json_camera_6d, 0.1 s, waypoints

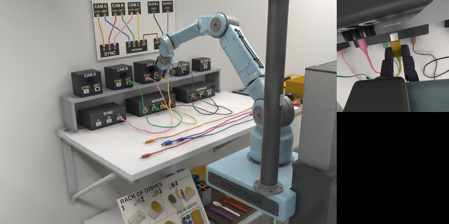R -39 -178 1741, -23 78 58, 77 -22 60, 15. Base. Camera 1401, -4 -95 -30
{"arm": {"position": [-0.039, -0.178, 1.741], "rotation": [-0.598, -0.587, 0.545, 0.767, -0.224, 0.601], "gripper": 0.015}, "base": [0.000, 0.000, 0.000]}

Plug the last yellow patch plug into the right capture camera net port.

{"arm": {"position": [-0.042, -0.180, 1.745], "rotation": [-0.611, -0.580, 0.538, 0.757, -0.229, 0.612], "gripper": 0.000}, "base": [0.000, 0.000, 0.000]}
